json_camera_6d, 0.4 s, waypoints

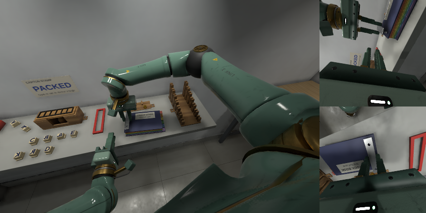R -156 56 569, 0 70 71, -99 10 -9, 19. L -193 124 481, -15 -64 76, 2 76 65, 12. Base. Head -33 46. Camera 514, 0 -70 -72
{"right": {"position": [-0.156, 0.056, 0.569], "rotation": [0.136, 0.705, -0.696, -0.991, 0.098, -0.094], "gripper": 0.019}, "left": {"position": [-0.193, 0.124, 0.481], "rotation": [0.989, -0.108, 0.104, 0.016, 0.763, 0.646], "gripper": 0.012}, "base": [0.000, 0.000, 0.000], "head": [-0.584, 0.799]}

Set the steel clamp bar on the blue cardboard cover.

{"right": {"position": [-0.158, 0.062, 0.575], "rotation": [0.128, 0.711, -0.692, -0.992, 0.093, -0.087], "gripper": 0.000}, "left": {"position": [-0.193, 0.124, 0.481], "rotation": [0.989, -0.109, 0.103, 0.017, 0.765, 0.644], "gripper": 0.012}, "base": [0.000, 0.000, 0.000], "head": [-0.583, 0.799]}
